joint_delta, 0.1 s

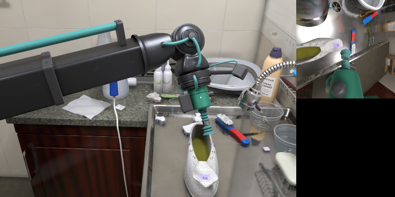R joints -68 98 167 143 -36 -93 14, 451 693 173, 56 -17 -81, 60 -59 54, 40. Torso joints 527. Camera 714 290 516, -65 58 -49, 67 74 0

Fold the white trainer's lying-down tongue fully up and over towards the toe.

done
